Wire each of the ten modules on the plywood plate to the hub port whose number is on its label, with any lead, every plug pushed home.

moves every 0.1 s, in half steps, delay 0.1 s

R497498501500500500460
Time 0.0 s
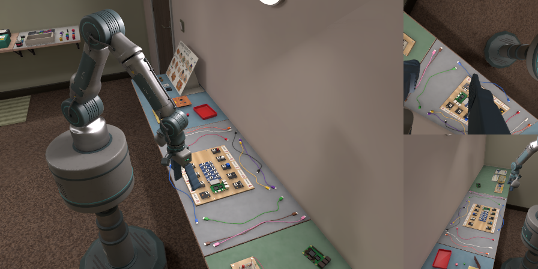C536 R470708464500600500432500573090e416571494

R496498511499500502460
R494502525498502506460
R488508547496504511460
R485518564494506519460
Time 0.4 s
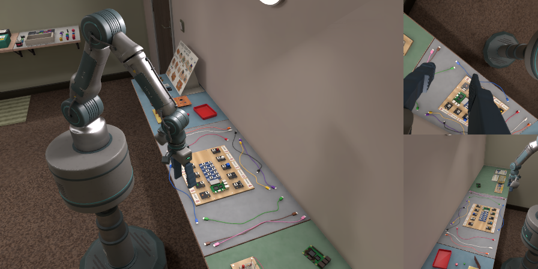C536 R469709468497600499432499574056e416571495

R483526583492506523474
R480534597491508527500
R478538602491508527500
R478540604491508527500
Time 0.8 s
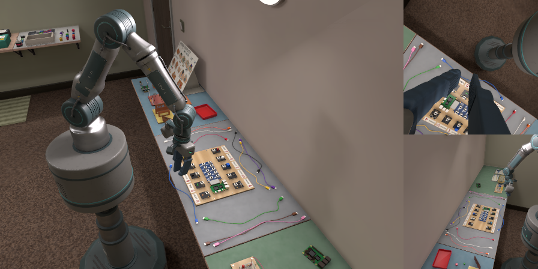C536 R466715485481598494437493577022e423574503

R478540602492508525500
R478540602492508525500
R478540602492508525500
R476540604494508525500
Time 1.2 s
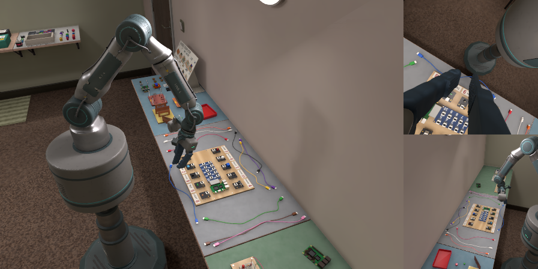C536 R462723505464592488443488581022e435581514

R476540604494508525500
R476542602494508525500
R476542602494508525500
R474542603494508525500
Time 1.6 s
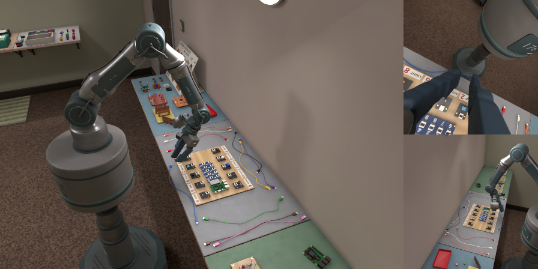C536 R458732526447584485450484585022e446592528

R474542603494508523500
R474542601494510523500
R474544601494510525500
R474544601493510527500
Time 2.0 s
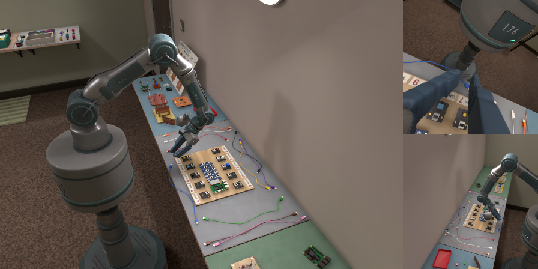C536 R453740546433572483458481589022e454607543

R474544603491510527500
R474544601491510527500
R474544595494510525500
R475542587494510525500
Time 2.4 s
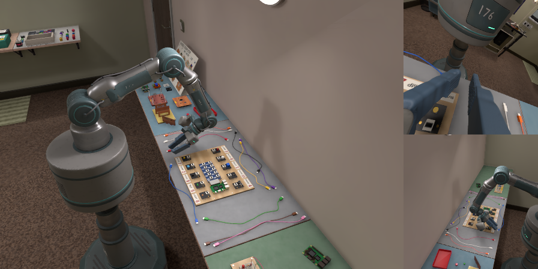C536 R448750566420557483466481592022e459627557

R478534573494510523500
R481528557496508520500
R487520540497506514500
R490516524499504510500
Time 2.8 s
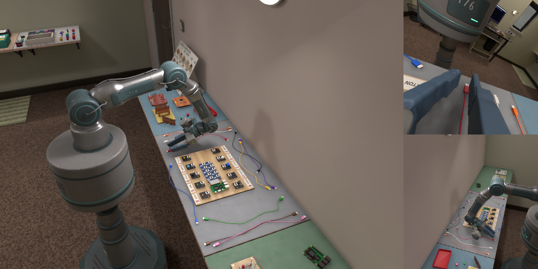C536 R444757580411543484474481595022e459645566

R494508511500504506500
hold
R498498499
hold
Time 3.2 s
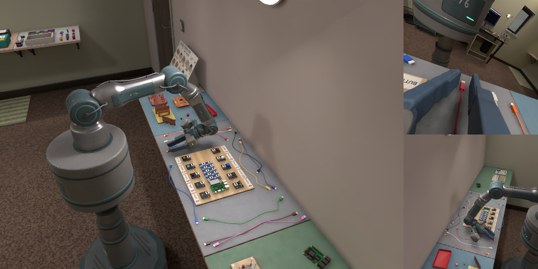C536 R444758582409540486476480595022e459652568

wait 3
R498496499
R496496501
R496496501
hold
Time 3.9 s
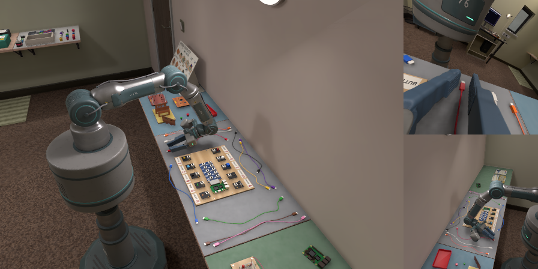C536 R443758582409540486476480595022e459651568

hold
R494508498500502500494
R492518497
R491520497500502500500
R494514498
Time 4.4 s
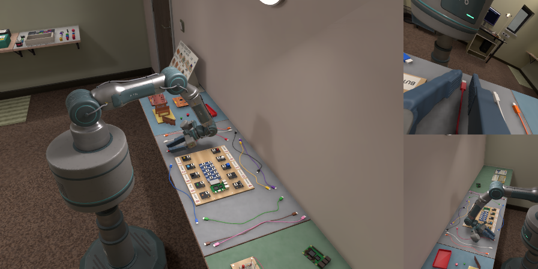C536 R443761582409540487477480595016e459653568

R494510498
R496506499
R496504499
hold
R496504501501500498492
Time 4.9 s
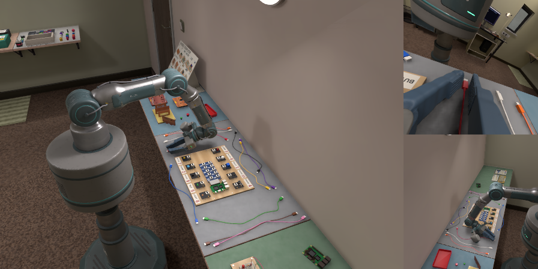C536 R442763581409540487477480595016e459655568

hold
hold
hold
hold
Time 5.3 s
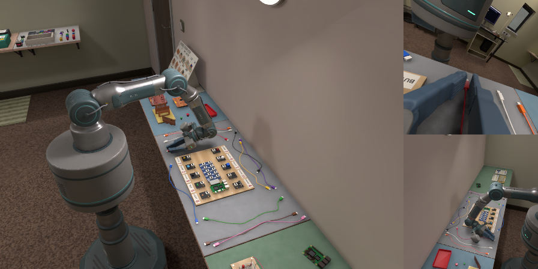C536 R442763581409540487477481595010e459655568

hold
R496498501500502500497
R496492501
R499480502500500500500
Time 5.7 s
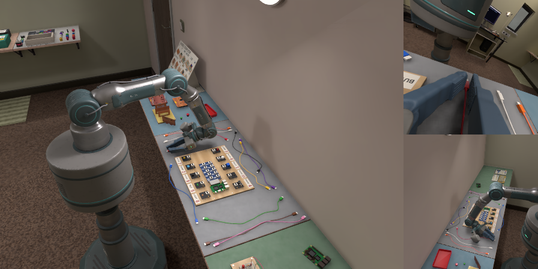C536 R442763581409540487478481596009e459655568

R508466503
R509468503
R506480502
hold
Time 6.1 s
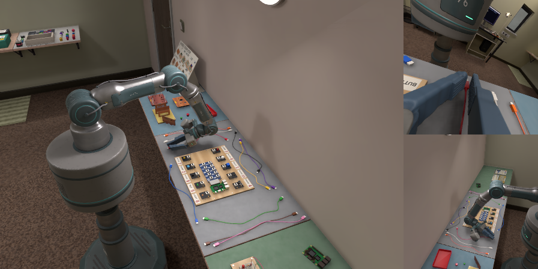C536 R444758582409540487478480595009e459651567

hold
hold
R501490498502500494500
R503480497504500489500
R510474491509500480500
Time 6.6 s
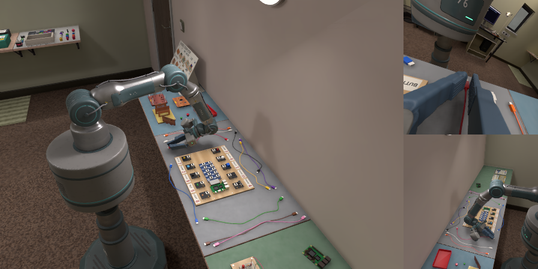C536 R444757582410542487477480595009e459649567

R511476485510500476500
R518478477512500470500
R523482470513500467500
R527488465515500463500
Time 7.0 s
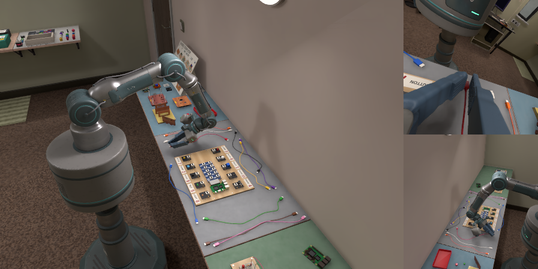C536 R447753579419558491474477594009e458635564

R527492465515500463500
R529494465513500462500
R530496466513500462500
R533498465515500463500
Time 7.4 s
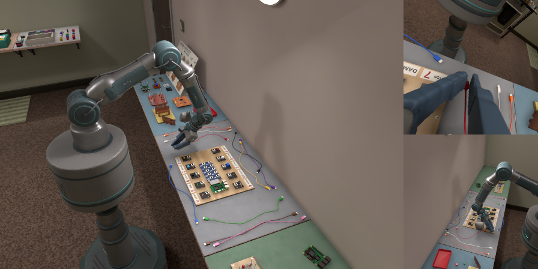C536 R453752571436577498468475592009e456619557

R535500465514500465500
R537500466514500465500
R537500466515500463500
R539498467515500463500
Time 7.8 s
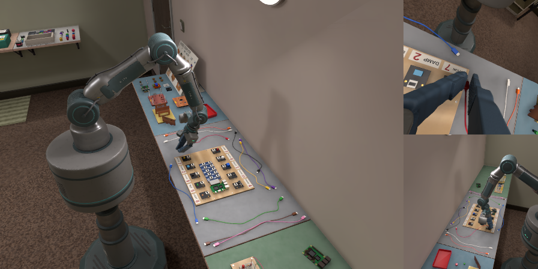C536 R461752565457590507462474589009e453608549

R541498465513500462500
R545498467513500462500
R545498467515500463500
R549498468515502463500
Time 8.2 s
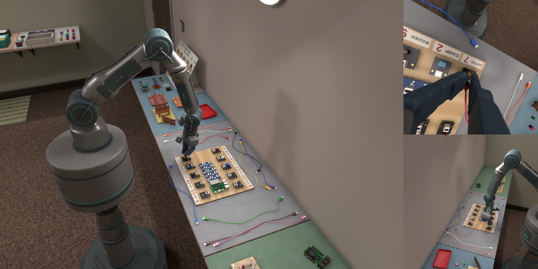C536 R470752558481597517456476586009e451601540

R549498466514502465500
R549498468511500466500
R545498473511500468500
R542500476510500470500
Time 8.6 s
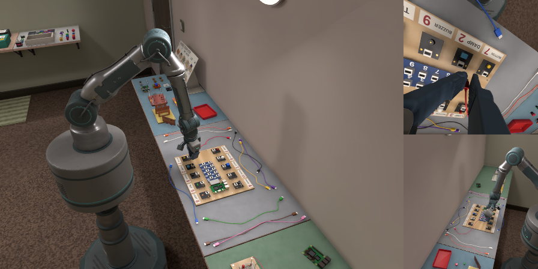C536 R480752551504596526451479585009e451599531

R541500480512500470500
R535500482511500472500
R525500487508500475500
R517500493506500481500
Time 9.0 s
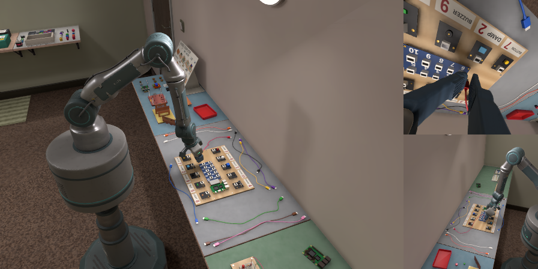C536 R488753547521592534448482583009e453601525

R508498496504500487500
R503498499503500492500
hold
R499498502501500498500
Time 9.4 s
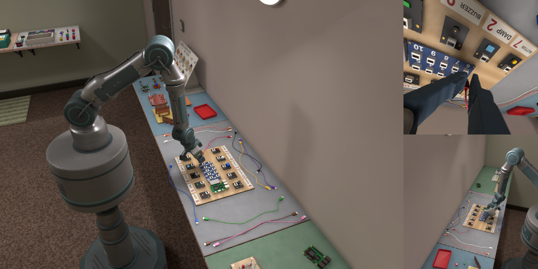C536 R490753546528589536446484583009e454602522

hold
hold
hold
hold
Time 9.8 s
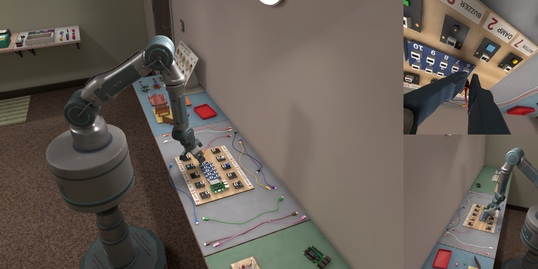C536 R490753547529589536446484583009e454603522

hold
hold
hold
R499508497501500498500
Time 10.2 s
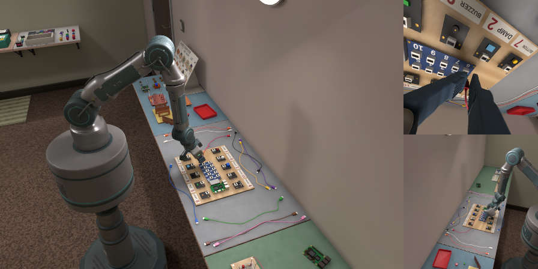C536 R490753547529589536446484583009e454603522

R499518496501500496500
R497520495501500496500
R498514499
R496510501
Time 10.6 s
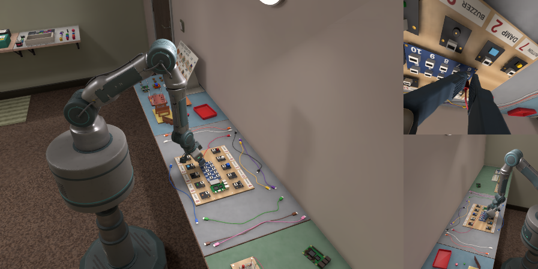C536 R490757546530588537446484583009e456606522

R497508501
R498506499
hold
R497502501
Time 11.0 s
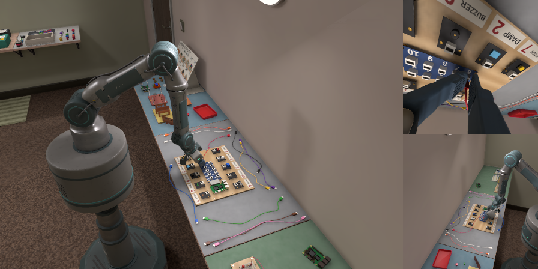C536 R490758546531588537446484583009e458608522

R499502504500500500495
R499506504
R499510502
R500516500504500501500
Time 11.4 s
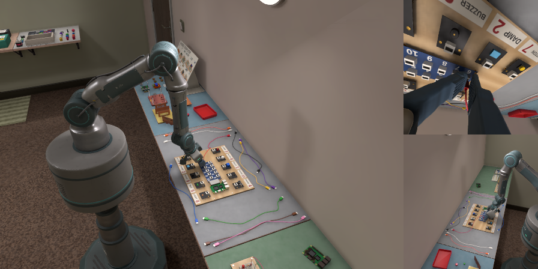C536 R490759546531588537446484583009e458608522

R500520500509500505500
R501522498
R501518498
hold
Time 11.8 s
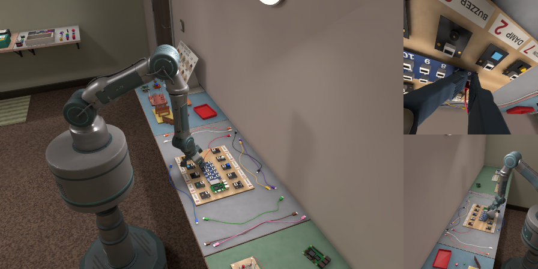C536 R490760546530586541445480581008e459611519

hold
hold
hold
R498506499
R496500501499502504510
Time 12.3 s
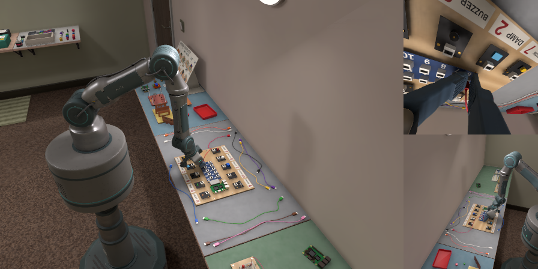C536 R490760546530586541445480581008e459611519

R496498501499502502509
R497496501
hold
R498494499
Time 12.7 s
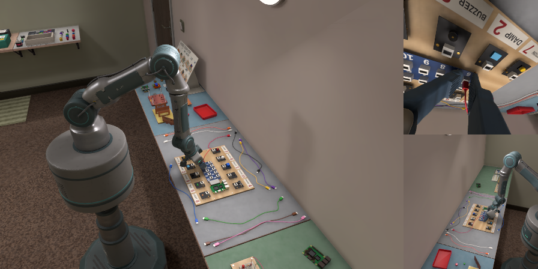C536 R490760546530586541446480582017e459610520

R494488498
R491480497
R484464497
R480450496500498500505
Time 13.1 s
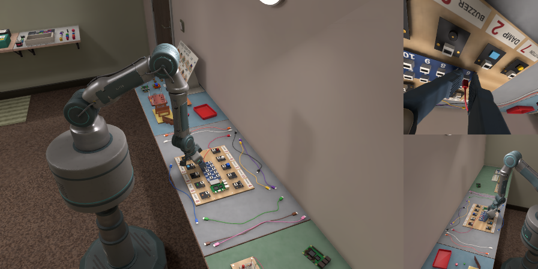C536 R490759546530586541446480582017e458609519

R484430499503490499500
R492418506504482495500
R507416517507472492500
R516424529506464489500
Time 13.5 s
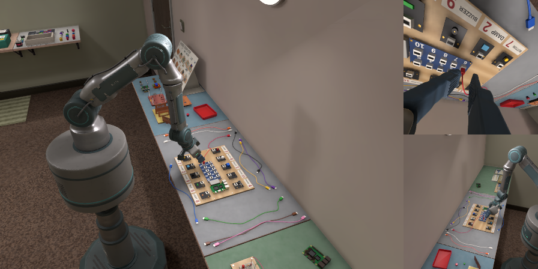C536 R487746546528585543441480578022e451598518

R523438533503460491500
R526448536501458492500
R528460535498458493500
R531468534494458492500
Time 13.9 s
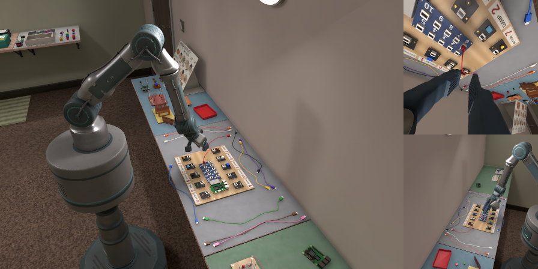C536 R491733552521583552422483560022e445591519

R530476535492460493500
R530480535489460494500
R528484535487462494500
R529488533485462493500
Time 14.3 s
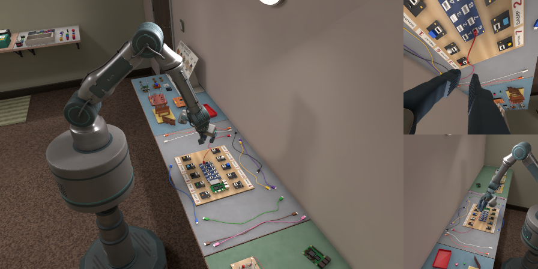C536 R498728559510585552407489536022e445591523

R527490532484462492500
R528492530482464492500
R527496532479464493500
R527498532477466492500
